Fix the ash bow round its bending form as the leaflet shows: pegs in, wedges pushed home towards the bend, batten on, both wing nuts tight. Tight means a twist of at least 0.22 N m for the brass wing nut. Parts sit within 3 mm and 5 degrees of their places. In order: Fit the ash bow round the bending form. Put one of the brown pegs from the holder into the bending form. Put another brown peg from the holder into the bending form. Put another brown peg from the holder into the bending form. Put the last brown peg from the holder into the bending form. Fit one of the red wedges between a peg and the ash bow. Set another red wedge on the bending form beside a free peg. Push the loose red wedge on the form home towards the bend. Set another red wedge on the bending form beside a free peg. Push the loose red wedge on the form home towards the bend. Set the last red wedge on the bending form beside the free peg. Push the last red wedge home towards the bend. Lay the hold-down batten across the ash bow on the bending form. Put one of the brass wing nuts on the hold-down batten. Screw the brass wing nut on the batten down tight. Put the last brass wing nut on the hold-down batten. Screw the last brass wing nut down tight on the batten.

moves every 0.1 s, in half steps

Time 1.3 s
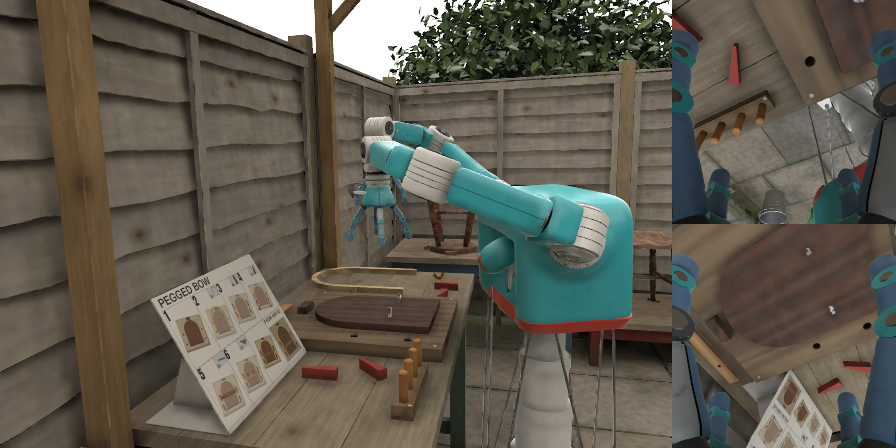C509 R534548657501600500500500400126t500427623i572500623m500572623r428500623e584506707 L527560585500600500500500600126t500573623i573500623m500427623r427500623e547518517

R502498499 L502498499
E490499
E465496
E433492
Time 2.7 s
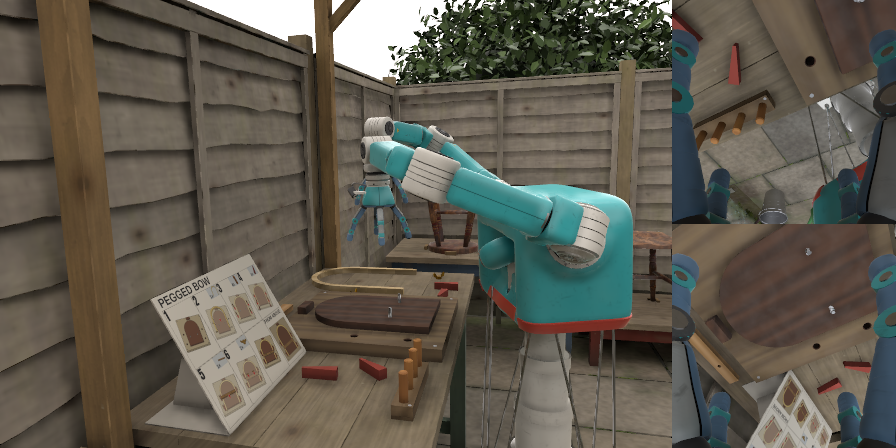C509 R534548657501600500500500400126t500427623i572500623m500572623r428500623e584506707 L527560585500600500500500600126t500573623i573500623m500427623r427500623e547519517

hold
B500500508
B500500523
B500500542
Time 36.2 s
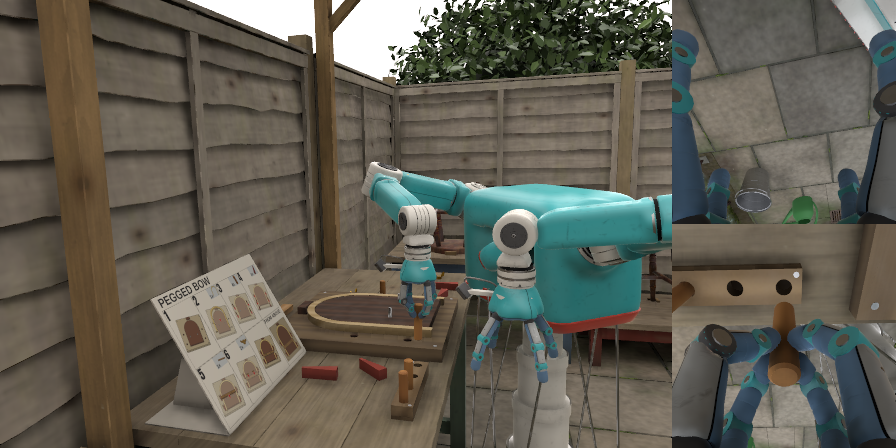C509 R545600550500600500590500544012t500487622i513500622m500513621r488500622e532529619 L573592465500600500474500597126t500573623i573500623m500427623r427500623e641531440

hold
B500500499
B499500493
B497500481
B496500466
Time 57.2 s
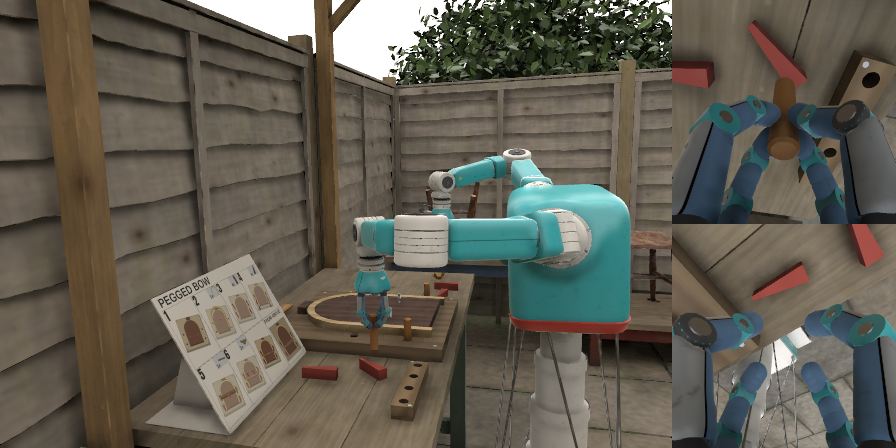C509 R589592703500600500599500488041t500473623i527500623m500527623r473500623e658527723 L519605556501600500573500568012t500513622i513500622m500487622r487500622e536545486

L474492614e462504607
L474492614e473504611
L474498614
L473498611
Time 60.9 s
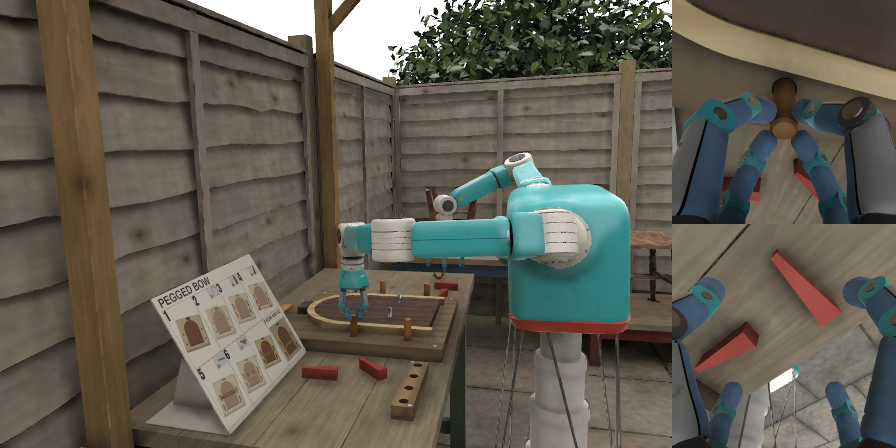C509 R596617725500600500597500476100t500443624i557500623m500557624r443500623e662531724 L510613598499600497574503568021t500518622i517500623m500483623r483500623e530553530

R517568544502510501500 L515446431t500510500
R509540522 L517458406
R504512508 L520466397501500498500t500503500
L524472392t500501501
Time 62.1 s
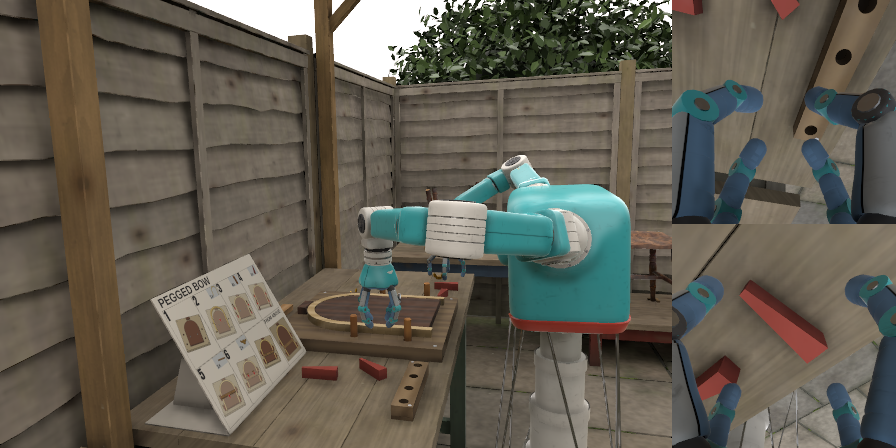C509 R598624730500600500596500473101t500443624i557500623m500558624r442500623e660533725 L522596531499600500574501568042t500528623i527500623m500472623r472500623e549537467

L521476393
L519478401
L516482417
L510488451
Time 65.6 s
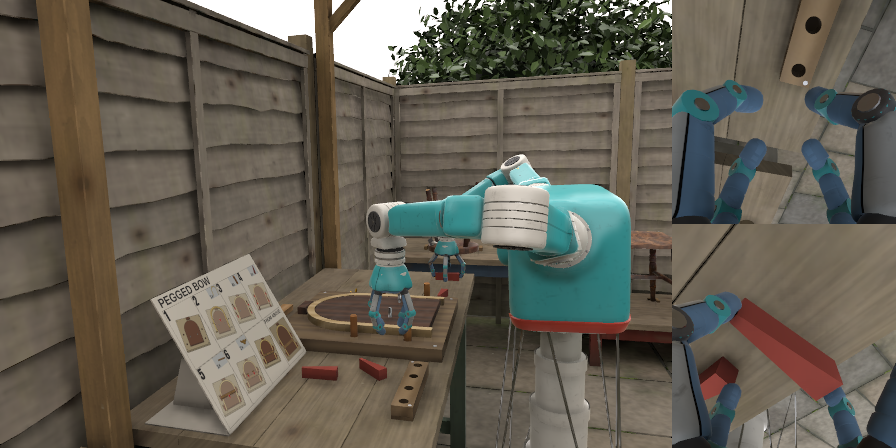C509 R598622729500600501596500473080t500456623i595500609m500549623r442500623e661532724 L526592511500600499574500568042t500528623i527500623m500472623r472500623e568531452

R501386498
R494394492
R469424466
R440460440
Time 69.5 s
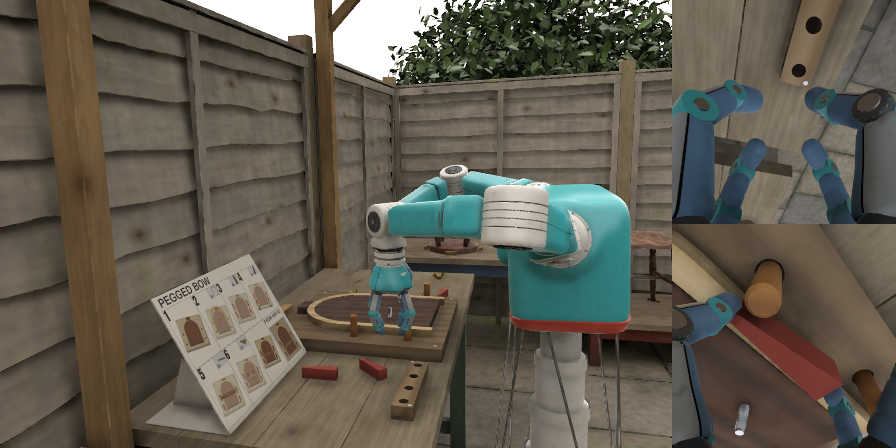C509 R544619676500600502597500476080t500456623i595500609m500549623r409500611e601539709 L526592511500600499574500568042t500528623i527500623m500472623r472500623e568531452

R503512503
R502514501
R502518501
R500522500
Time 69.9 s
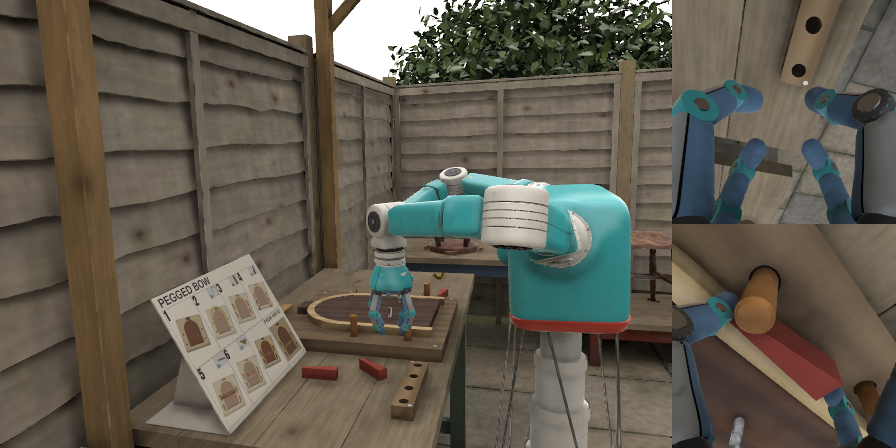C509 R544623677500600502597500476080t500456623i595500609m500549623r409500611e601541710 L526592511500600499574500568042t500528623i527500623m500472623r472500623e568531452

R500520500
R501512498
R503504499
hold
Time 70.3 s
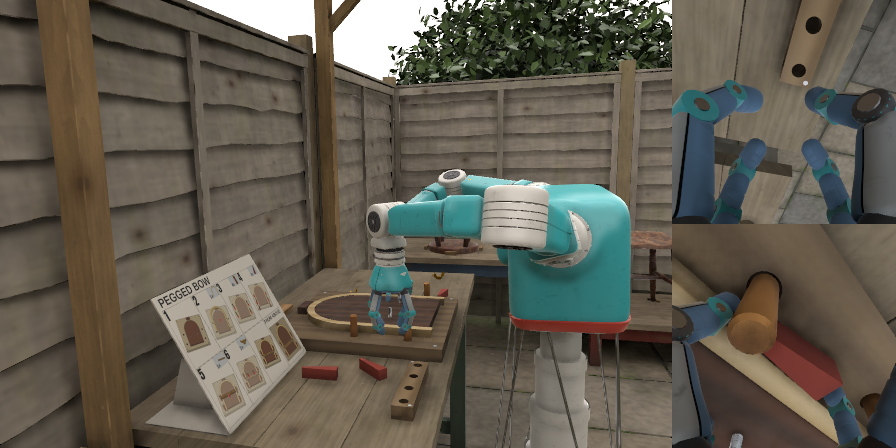C509 R544626676500600502597501476080t500456623i595500609m500549623r409500611e600543709 L526592511500600499574500568042t500528623i527500623m500472623r472500623e568531452

Ri503500497r494500496
R502500501
Rt500492500
Rt500490501r495500496
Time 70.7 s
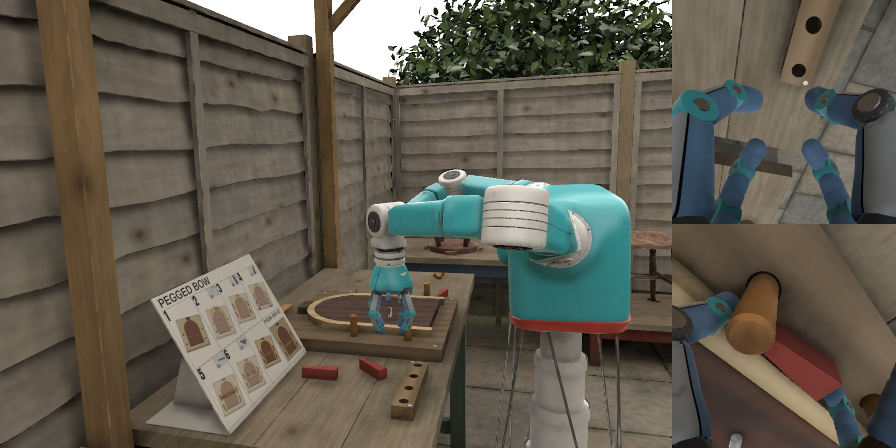C509 R544626676500600502597500476080t500454623i595500609m500548623r404500608e600543709 L526592511500600499574500568042t500528623i527500623m500472623r472500623e568531452

Rt500481499r497500498
Rt500475494r499500499
Rt500476492m500493499
Rt500481493i504500497
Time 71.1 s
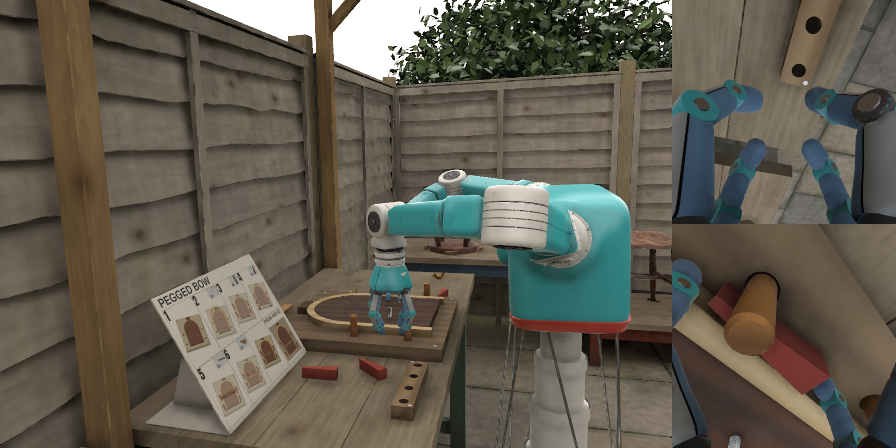C509 R544627677500600502597500476097t500426619i595500609m500536622r402500606e600543709 L526592511500600499574500568042t500528623i527500623m500472623r472500623e568531452

Rt500487495
Rt500491496
Rt500491496
Rt500492495
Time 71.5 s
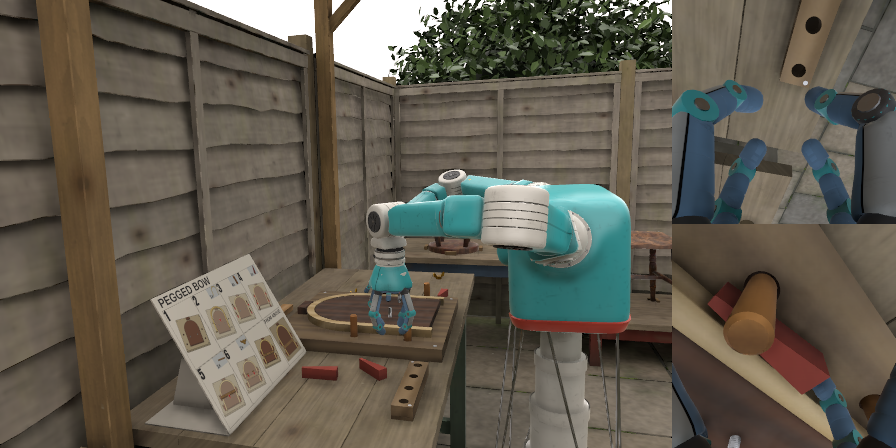C509 R544627677500600502597500476111t500411613i599500606m500536622r402500607e600543709 L526592511500600499574500568042t500528623i527500623m500472623r472500623e568531452

Rt500492495
Rt500492494
Rt500493494
R498498499
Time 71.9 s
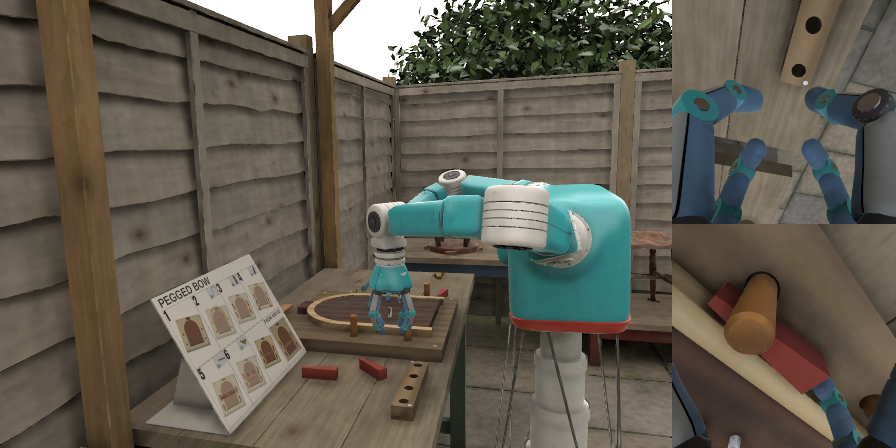C509 R544626677500600502597500476121t500401606i599500606m500536622r402500607e600543709 L526592511500600499574500568042t500528623i527500623m500472623r472500623e568531452

R484496503504502508500
R470496509506504515500t500498498
R460496512504506514500
R456498512502506507500
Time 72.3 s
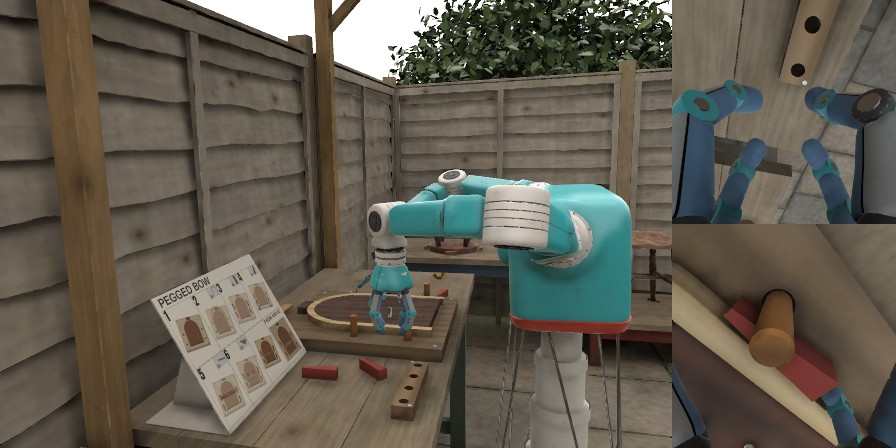C509 R539626678494600505596507473126t500401605i599500606m500547622r402500607e599543709 L526592511500600500574501568042t500528623i527500623m500472623r472500623e568531452

R458500513t500498498
R463500511501502504500
R472500507
R480500504501500504500
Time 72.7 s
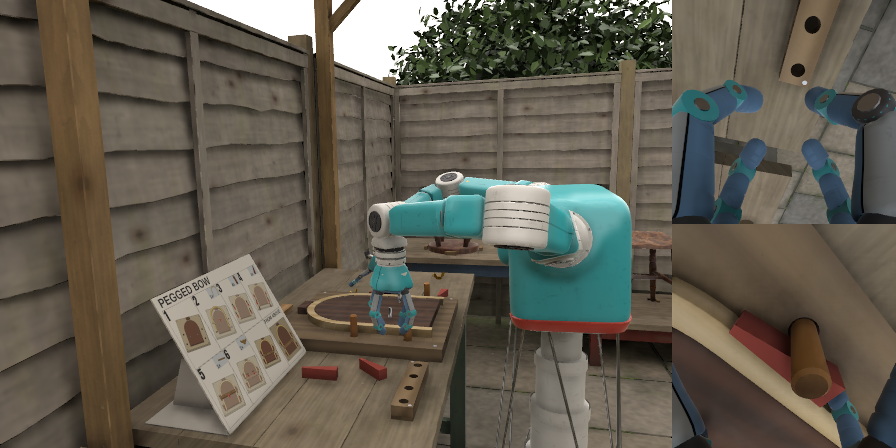C509 R534626680494600505596507472126t500400604i599500606m500554622r402500607e597545706 L526592511500600500574501568042t500528623i527500623m500472623r472500623e568531452

hold
hold
hold
R505502497t500517513i476500515m500497501r523500514
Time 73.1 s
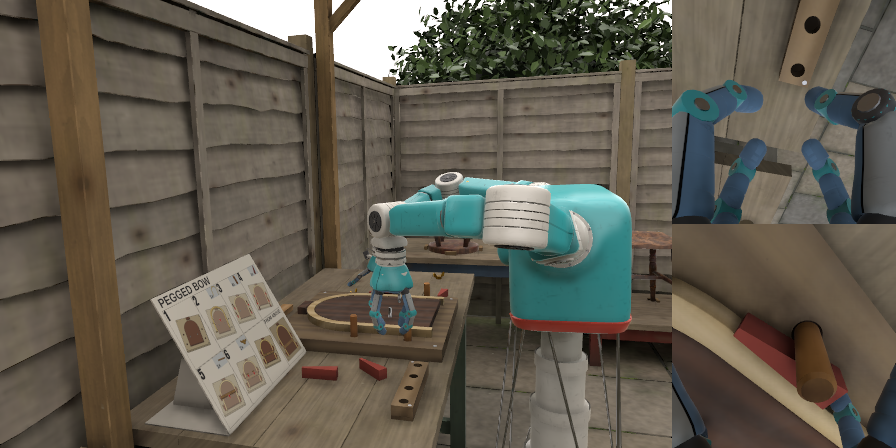C509 R533626680494600505596507472126t500400604i599500606m500556622r402500607e596545706 L526592511500600500574501568042t500528623i527500623m500472623r472500623e568531452

R520500492t500538519i462500517r537500516
R529492491t500537516m500498501
R534484494t500527507i477500505r528500509
R526470498503496499500t500507502i492500503m500497501r518500507
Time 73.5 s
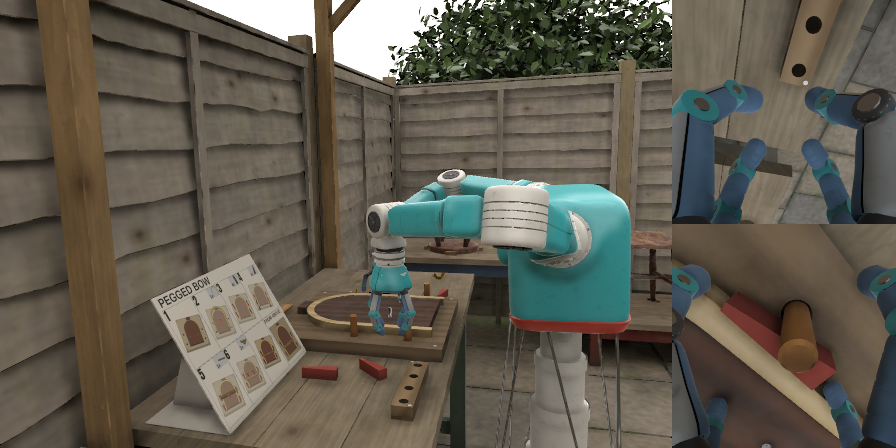C509 R537624678491600504595509472102t500438623i563500623m500553623r430500620e600542709 L526592511500600499574500568042t500528623i527500623m500472623r472500623e568531452

R516450501503488499500t500515503i476500503m500479500r531500506e513464504
R530434510501468498500t500529500i456500496m500460492r546500498
R556434523499446496500t500539494i445500485m500451482r557500486
R578450537499436496500t500490498i515500498m500522501r486500498
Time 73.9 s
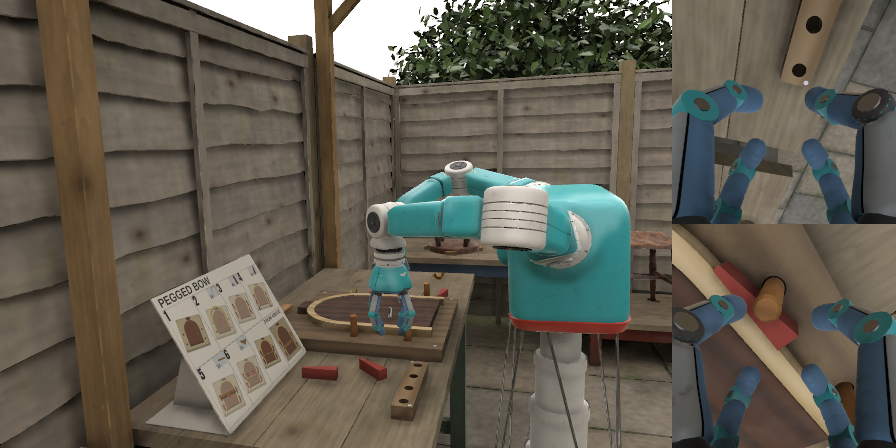C509 R544612681492600503600508494040t500466624i523500621m500519618r475500622e608535713 L526592511500600500574500568042t500528623i527500623m500472623r472500623e568531452

R589470543499434496500t500485500i524500502m500529506r477500501
R595486545499434496500t500475501i538500504m500541507r463500503
R597494545500434494500t500489499i520500499m500522499r480500499
R597504545502434494500i512500499
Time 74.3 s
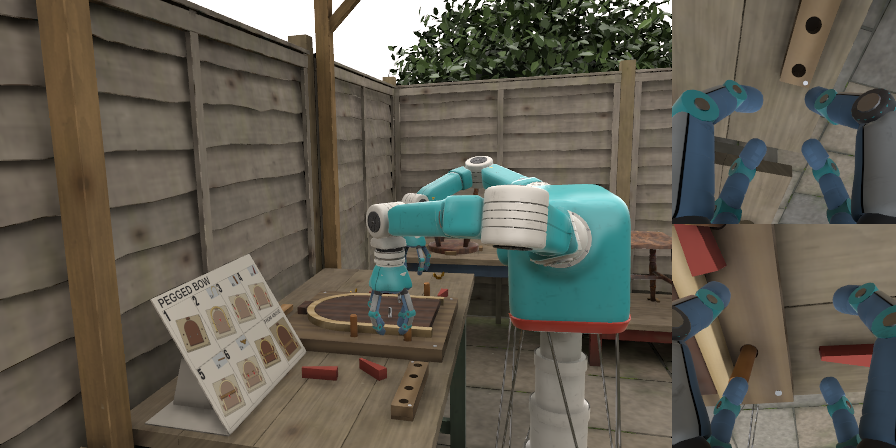C509 R564608690495600499591505541093t500446624i552500624m500552624r448500624e628532722 L526592511500600499574500568042t500528623i527500623m500472623r472500623e568531452

R595512543502434494500
R592526542501434496500m500502500
R582544538503436497500t500499500
R560562529503444497500
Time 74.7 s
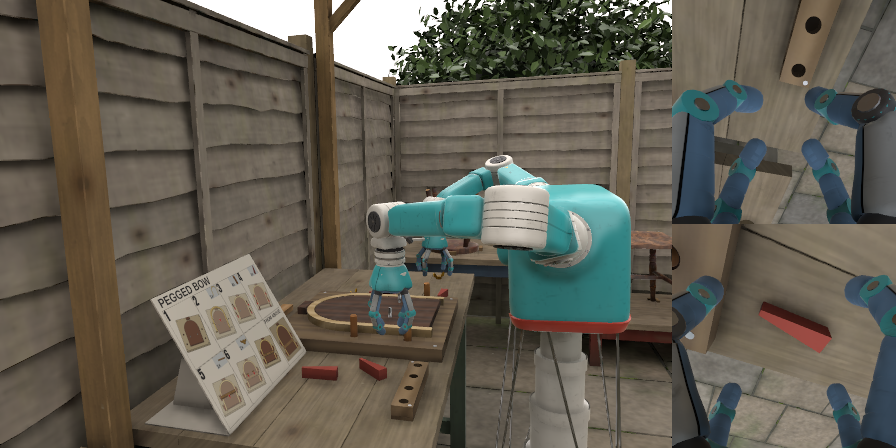C509 R583614699498600499561502579101t500443623i557500623m500558623r443500623e646533725 L526592511500600499574500568042t500528623i527500623m500472623r472500623e568531452

R535568516503454497500e503514503
R516546508501472496500
hold
R502500501500500500500
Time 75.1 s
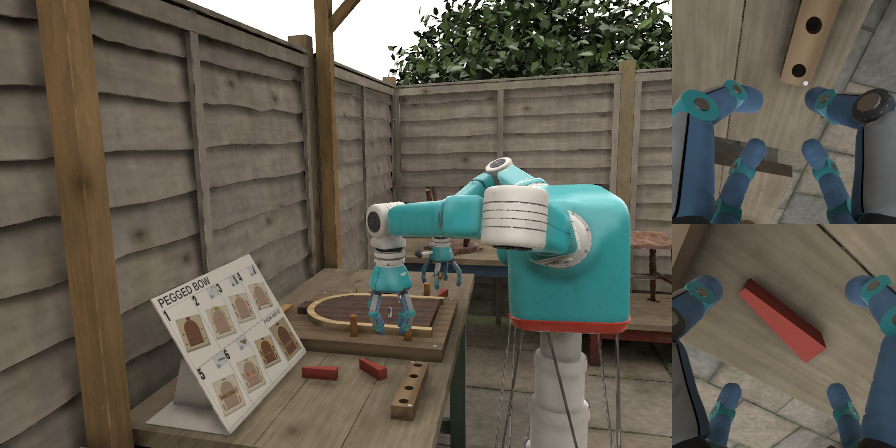C509 R588624701501600500542500591102t500442623i557500623m500558623r442500623e646535726 L526592511500600499574500568042t500528623i527500623m500472623r472500623e568531452

hold
R501500498
R501516498
R503534499500502500500
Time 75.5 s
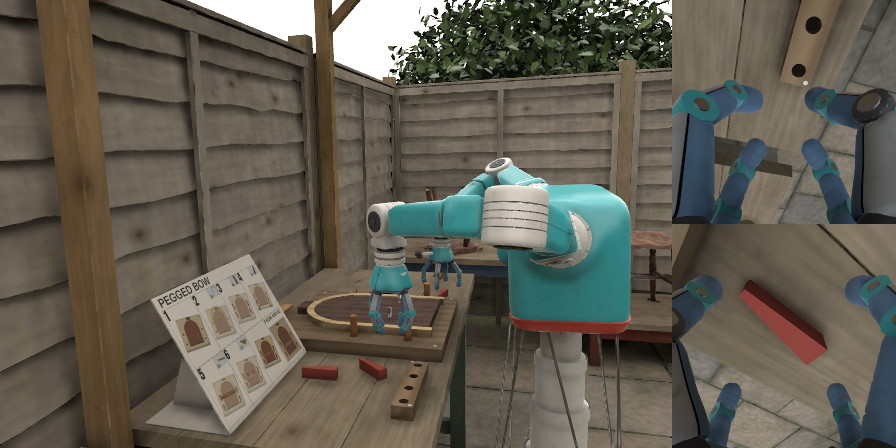C509 R588626701500600500543500590102t500442623i557500623m500558623r442500623e645536726 L526592511500600499574500568042t500528623i527500623m500472623r472500623e568531452

R503534499
R502524501
R500518500
R501516498
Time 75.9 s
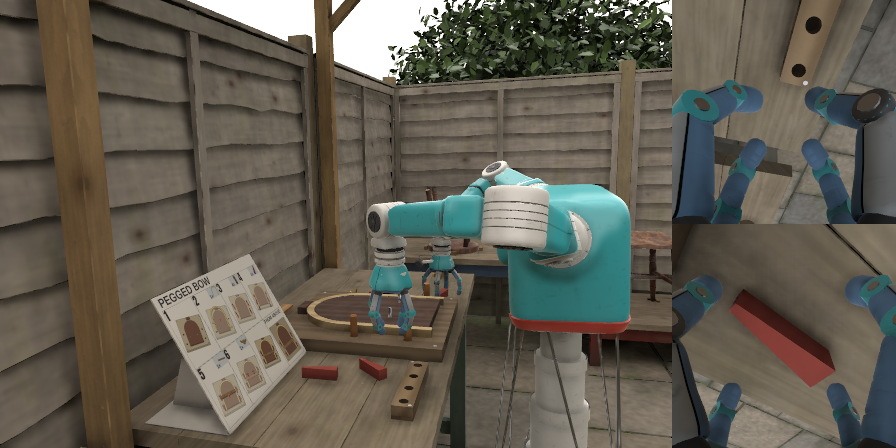C509 R588632701500600500544500590102t500442623i557500623m500558623r442500623e643538726 L526592511500600499574500568042t500528623i527500623m500472623r472500623e568531452

R500512500
hold
R502500501
hold
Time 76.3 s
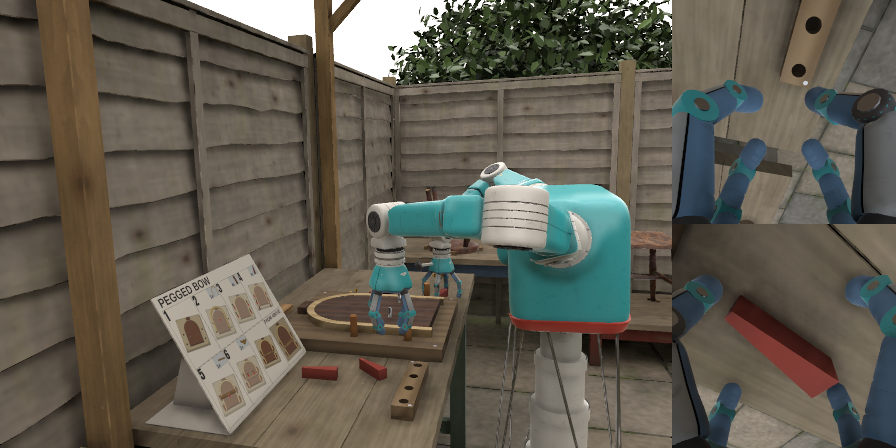C509 R588634701500600500543500590102t500442623i557500623m500558623r442500623e642539726 L526592511500600499574500568042t500528623i527500623m500472623r472500623e568531452

hold
hold
Rt500516500i505500501m500484500r494500500
Ri515500497r484500496
Ri520500494r480500494
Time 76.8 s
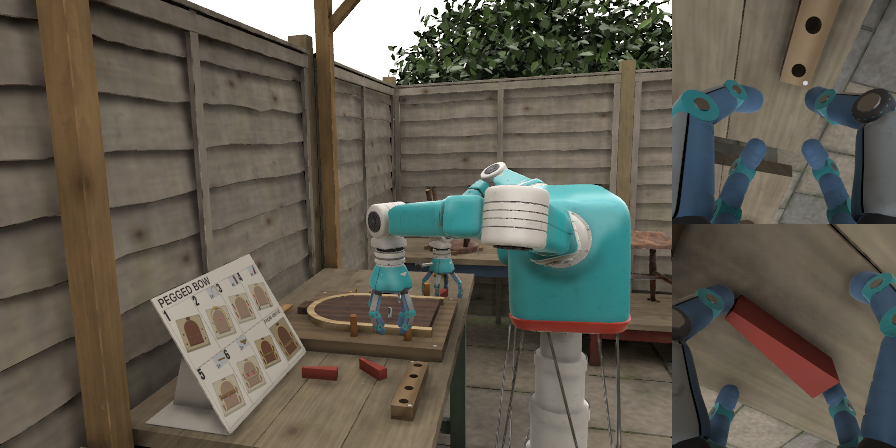C509 R588634701500600500543500590082t500453624i563500623m500548623r437500623e642539726 L526592511500600499574500568042t500528623i527500623m500472623r472500623e568531452

Rt500508499i520500492m500490499r480500492
Rt500515497i518500492m500485499r483500492
Rt500518495i513500493r487500493
Rt500521495i510500495r490500495
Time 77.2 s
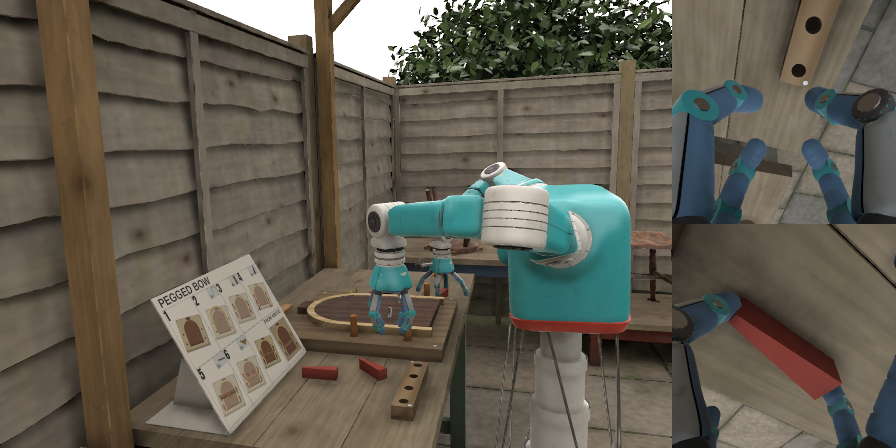C509 R588634701500600500544500590080t500456623i585500615m500549624r415500614e642539726 L526592511500600499574500568042t500528623i527500623m500472623r472500623e568531452

Rt500521495i508500496m500484498r493500496
Rt500518496i506500497m500481498r494500497
Rt500516496i506500496m500478498r494500496
hold
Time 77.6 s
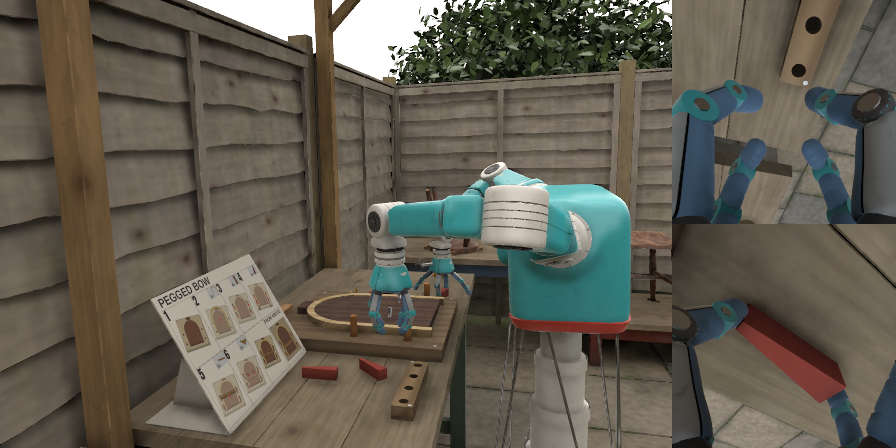C509 R588634701500600500544500590079t500461622i594500609m500553623r406500609e642539726 L526592511500600499574500568042t500528623i527500623m500472623r472500623e568531452

hold
R501466498500502500500
R501432498500504500500
R503404499502510501500
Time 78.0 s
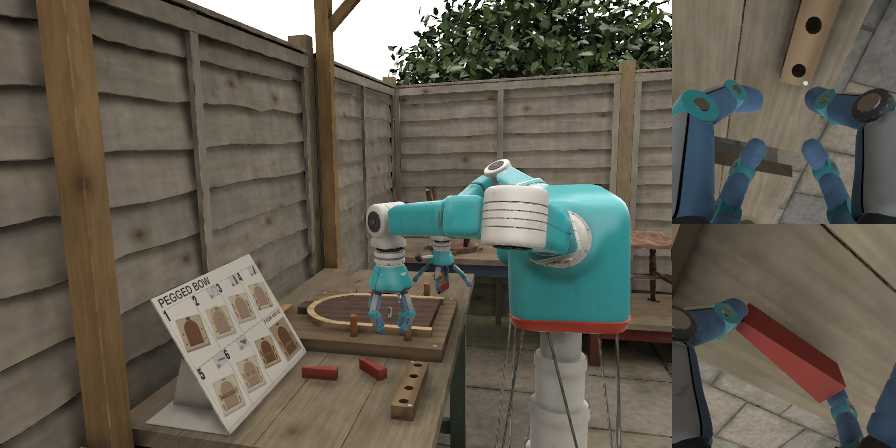C509 R588625701500600500546500589079t500461622i595500608m500553623r405500609e645537726 L526592511500600499574500568042t500528623i527500623m500472623r472500623e568531452

R501394496500518500500
R494402475500530500500
R486424449500542500500
R474456420500554500500e444482492
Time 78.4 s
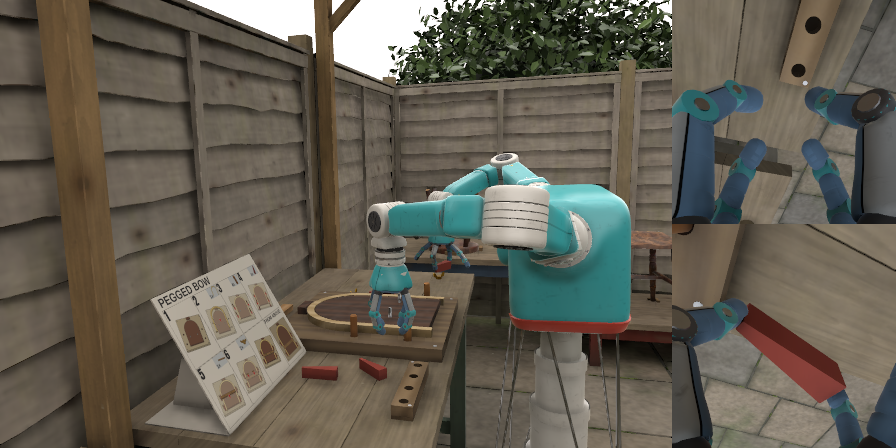C509 R586607693500600500567500575079t500461622i595500608m500553623r405500609e648531725 L526592511500600499574500568042t500528623i527500623m500472623r472500623e568531452

R468484401498564499500
R467496392498576499500
R468502394498586499500
R471510406500590500500
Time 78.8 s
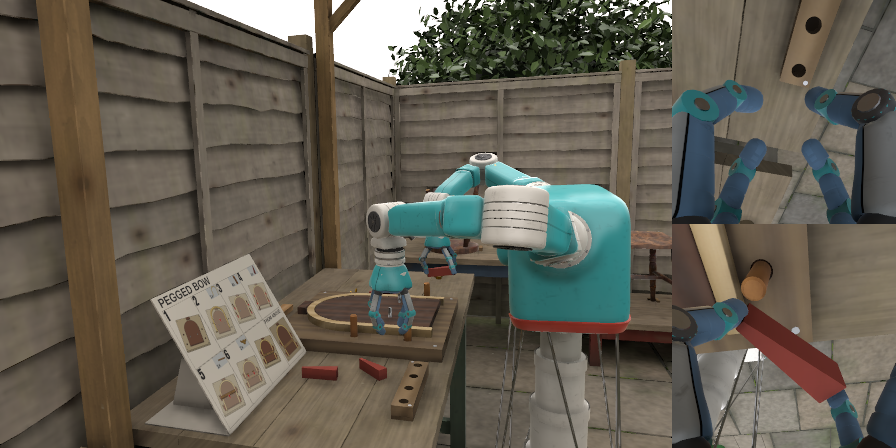C509 R579607671500600500596500527079t500461622i595500608m500553623r405500609e629529721 L526592511500600499574501568042t500528623i527500623m500472623r472500623e568531452

R477524425500588500500
R486542455499576502500e444518483
R495552484499558502500e467524491
R501534498500532500500
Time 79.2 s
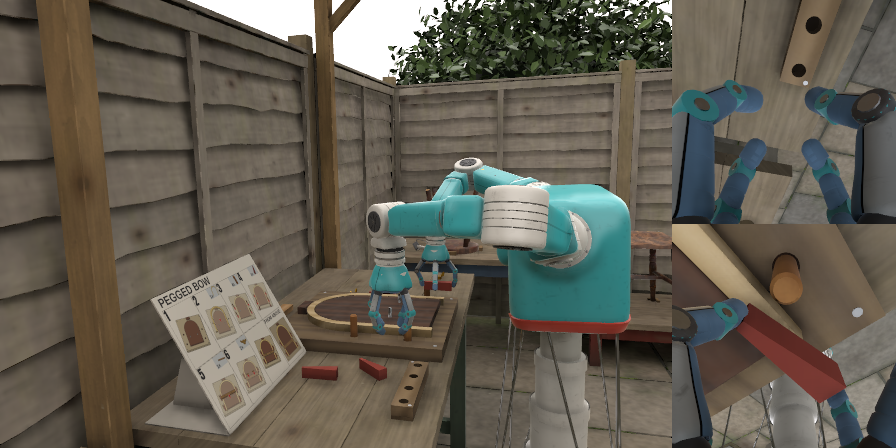C509 R576616663500600500598500478079t500461622i595500608m500553623r405500609e615533717 L526592511500600499574501568042t500528623i527500623m500472623r472500623e568531452

R502512501
hold
hold
R505504510501500498500
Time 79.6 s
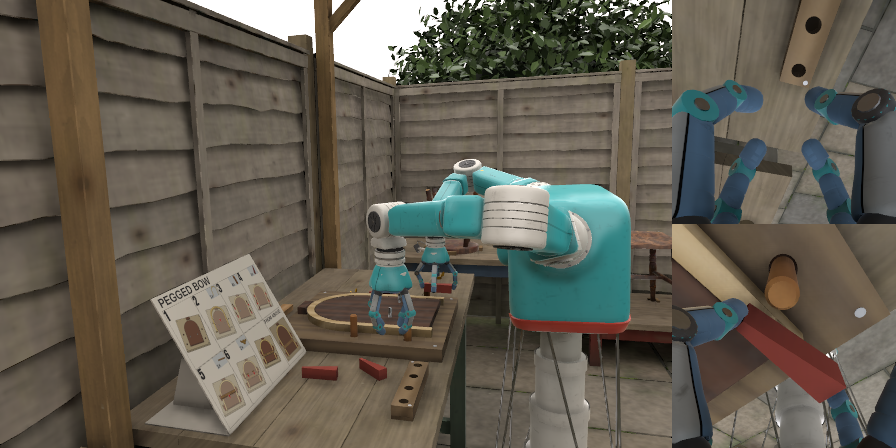C509 R576617663500600500597500477079t500461622i595500608m500553623r405500609e615534717 L526592511500600499574500568042t500528623i527500623m500472623r472500623e568531452

R507510517501500496500
R508512515501500496500
R504510508
R501512503
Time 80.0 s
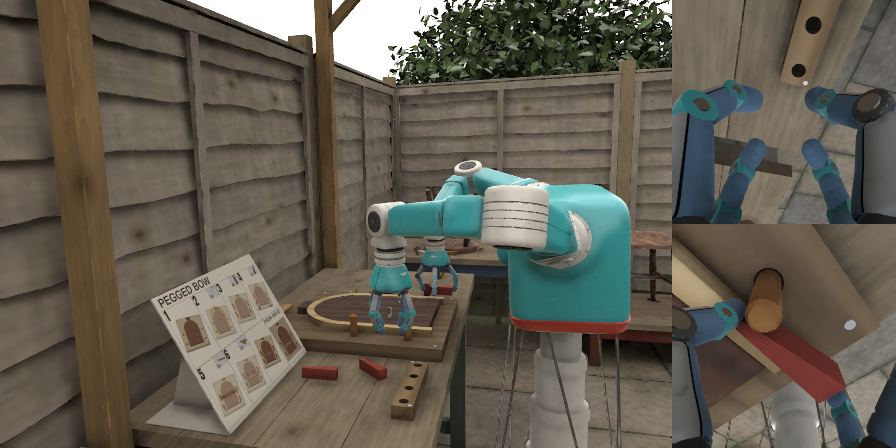C509 R577620666503600501597498476079t500461622i595500608m500553623r405500609e616536718 L526592511500600499574500568042t500528623i527500623m500472623r472500623e568531452

R502516501
R502520501
R502520501
R501518498
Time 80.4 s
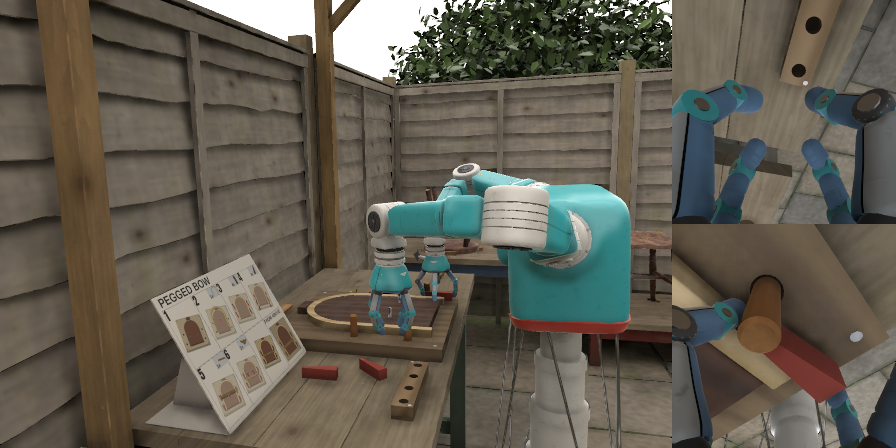C509 R577624666502600501597498477079t500461622i595500608m500553623r405500609e615538718 L526592511500600499574500568042t500528623i527500623m500472623r472500623e568531452

R501514498
hold
R502500501
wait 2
Rt500483501i503500498m500500501r497500498
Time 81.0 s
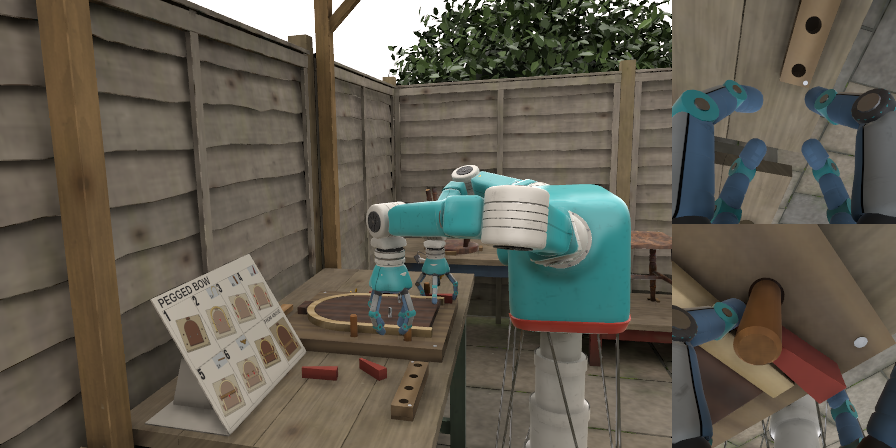C509 R577626666503600501597498476079t500461622i595500608m500553623r405500609e614540718 L526592511500600499574500568042t500528623i527500623m500472623r472500623e568531452

Rt500484501m500500501
R500498500t500476498m500501500
Rt500473493m500501499
Rt500476493
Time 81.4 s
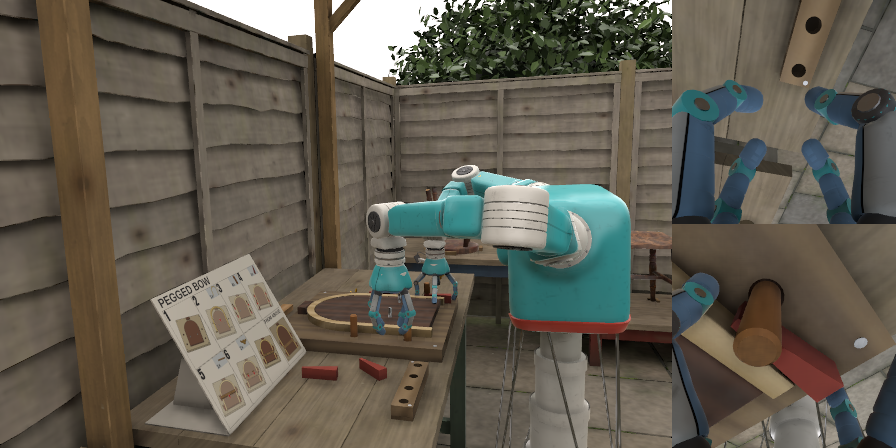C509 R577626666503600501597498476104t500436621i599500606m500553623r402500606e614540718 L526592511500600499574500568042t500528623i527500623m500472623r472500623e568531452

Rt500483495
Rt500489496
Rt500491496
Rt500491496
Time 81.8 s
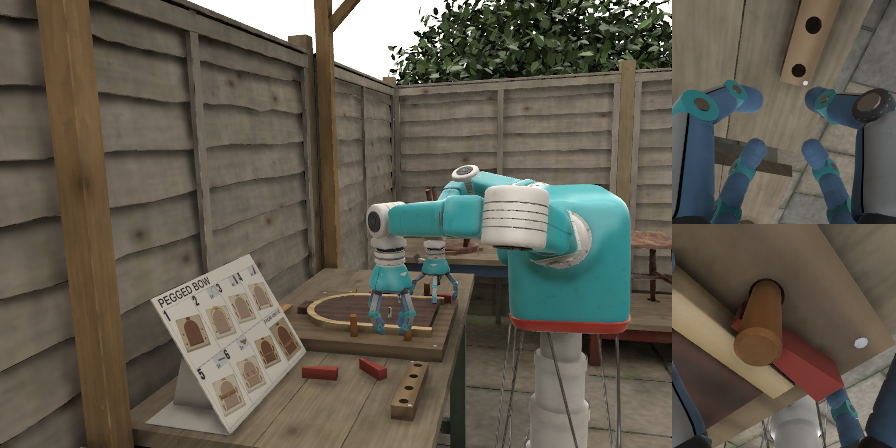C509 R577626666503600501597498476124t500416615i599500606m500553623r402500606e614540718 L526592511500600499574500568042t500528623i527500623m500472623r472500623e568531452

Rt500490494
Rt500490493
Rt500492494
R498498499t500495496
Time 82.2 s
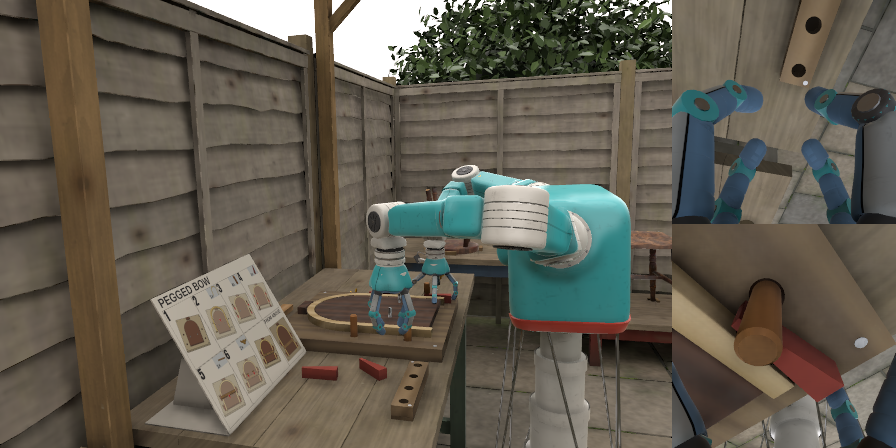C509 R577626666502600501597498477126t500404607i598500606m500553623r402500606e614540718 L526592511500600499574500568042t500528623i527500623m500472623r472500623e568531452

R486498504502502507500
R470498509504506514500
R462496512504506512500
R465496511503506505500
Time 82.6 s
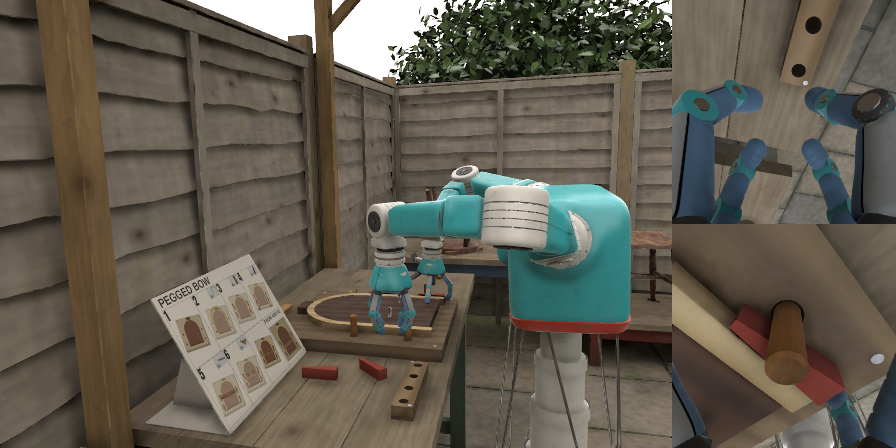C509 R572626668496600503596505474126t500402605i598500606m500555623r402500606e613540717 L526592511500600499574500568042t500528623i527500623m500472623r472500623e568531452

R471496509e489496494
R479498506501500503500e494494498
Re495498496
Rm500486503
